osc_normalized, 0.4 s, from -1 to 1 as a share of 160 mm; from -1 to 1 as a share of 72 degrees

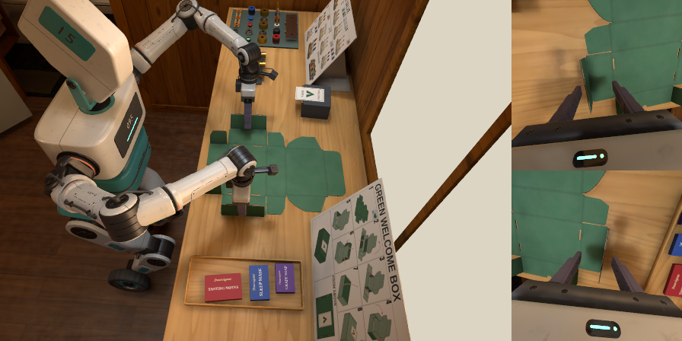R 517 -142 79, -1 15 -99, 7 -99 -15, 74. L 490 215 77, 1 -14 -99, 7 -99 14, 75. Base. Camera 595 -702 1029, -4 58 -81, 99 11 2

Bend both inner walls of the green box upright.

[-0.007, 0.061, -0.326, -0.013, -0.002, -0.001, -0.16, 0.006, -0.065, -0.314, 0.015, -0.001, 0.000, -0.17, 0.000, 0.000, 0.000]
